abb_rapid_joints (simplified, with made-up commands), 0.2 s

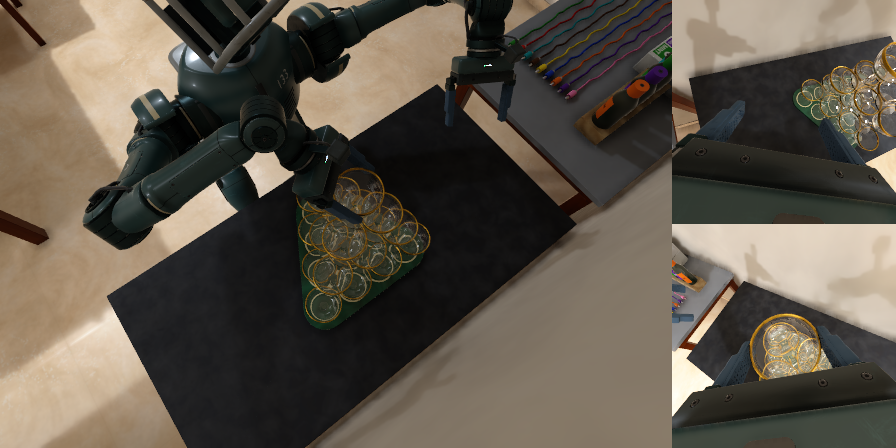R joints 124 27 -77 91 -81 78 33, 482 -10 449, 55 44 -71, 62 -78 1, 87. L joints 131 73 -95 102 -71 81 4, 468 321 363, 55 -33 -77, -51 -86 1, 104. Torso joints 258. Base. Camera 665 -207 1044, -26 21 -94, 61 79 1
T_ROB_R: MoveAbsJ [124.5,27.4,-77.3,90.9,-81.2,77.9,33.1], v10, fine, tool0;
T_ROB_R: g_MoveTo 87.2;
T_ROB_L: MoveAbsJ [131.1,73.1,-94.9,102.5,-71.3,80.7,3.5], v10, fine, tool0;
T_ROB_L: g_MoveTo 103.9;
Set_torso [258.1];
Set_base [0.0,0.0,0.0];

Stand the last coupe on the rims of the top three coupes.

T_ROB_R: MoveAbsJ [123.8,28.0,-77.5,92.5,-81.8,77.3,33.9], v50, fine, tool0;
T_ROB_R: g_MoveTo 81.6;
Set_base [-0.2,0.0,0.0];
